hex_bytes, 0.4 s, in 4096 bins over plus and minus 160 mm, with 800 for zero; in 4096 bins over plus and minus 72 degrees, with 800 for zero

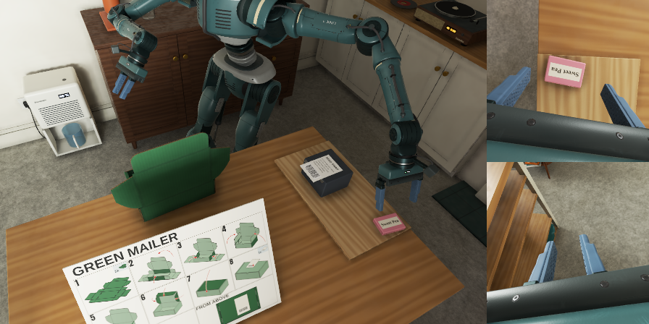R -422 731 990, -49 71 -51, -73 0 69, 34. L 467 760 552, 12 91 -39, -96 0 -29, 103. Base. Camera 1688, 3 74 67, 100 -4 0

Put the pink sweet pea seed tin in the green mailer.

800800800800800800AFD74A7DEA567FC7FE7FF166800800800
